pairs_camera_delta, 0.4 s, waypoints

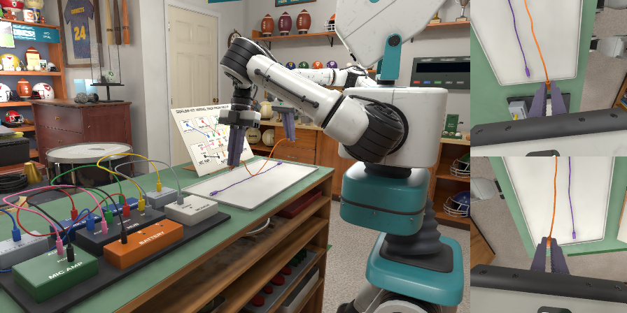R 232 -79 1318, 19 91 36, -58 -19 79, 10. L -6 19 1008, -14 99 2, 85 13 -51, 10. Base. Camera 380, 1 -97 -23

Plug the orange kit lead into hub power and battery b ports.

R: position x=-57 y=-33 z=-37 rotation rx=-4.4 ry=+18.8 rz=+14.2 grip=-10 | L: position x=-39 y=-61 z=+17 rotation rx=+14.8 ry=-8.3 rz=-9.8 grip=-9 | base forward=+0 left=+0 turn_left=+0.0
